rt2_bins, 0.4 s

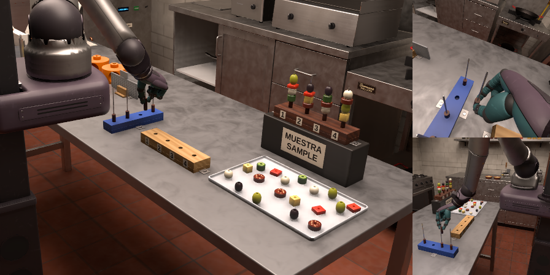R 413 244 103, -4 37 -93, 99 11 0, 0, tips 15 36 124, 16 57 125, 6 44 64, -9 41 57, -22 41 52. Base. Camera -319 -1090 657, 54 74 -41, 82 -57 5

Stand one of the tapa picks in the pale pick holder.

0 115 71 123 128 128 128 255 128 128 128 128 128 128 128 129 127 128 130 127 128 129 127 128 128 128
